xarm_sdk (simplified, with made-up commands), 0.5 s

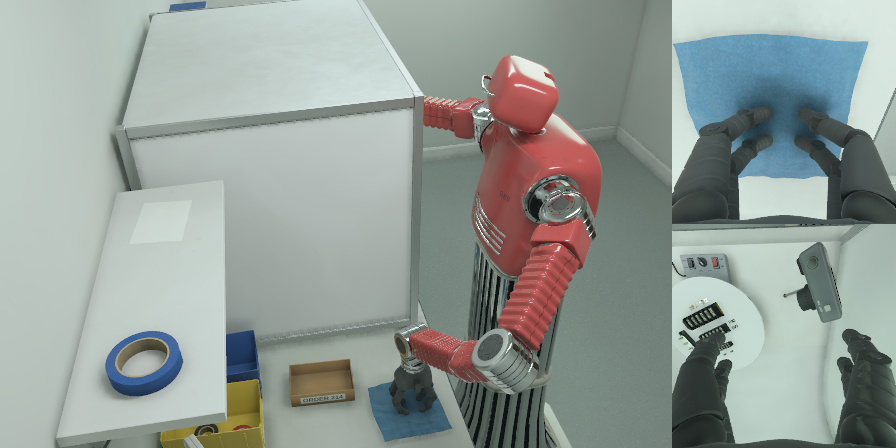R 476 -261 314, 0 0 -100, 0 100 0, 126, tips 18 -74 147, 18 74 147, -18 74 147, -18 -74 147. L 360 237 2, 0 0 -100, -100 -1 0, 27, tips 18 22 145, 18 -21 145, -18 -21 145, -18 21 145. Camera 648 1299 1365, -9 -81 -58, -99 15 -5
right.set_servo_cartesian([476.4, -260.7, 313.9, -180.0, 0.0, 180.0])
right.set_gripper_position(850)
right.move_thumb(18.4, -73.8, 146.7)
right.move_index(18.4, 73.6, 146.7)
right.move_middle(-18.4, 73.6, 146.7)
right.move_ring(-18.4, -73.6, 146.7)
left.set_servo_cartesian([359.8, 236.7, 1.6, 179.9, 0.2, -89.3])
left.set_gripper_position(183)
left.move_thumb(18.4, 22.5, 145.1)
left.move_index(18.4, -20.6, 144.8)
left.move_middle(-18.4, -20.7, 144.9)
left.move_ring(-18.4, 20.8, 145.0)

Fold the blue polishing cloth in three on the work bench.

right.set_servo_cartesian([477.0, -260.6, 313.5, -180.0, 0.0, 180.0])
left.set_servo_cartesian([358.1, 237.0, -0.7, 180.0, 0.3, -89.3])
left.set_gripper_position(326)
left.move_thumb(18.3, 31.9, 147.1)
left.move_index(18.4, -32.7, 146.7)
left.move_middle(-18.4, -32.9, 146.9)
left.move_ring(-18.4, 32.0, 146.9)
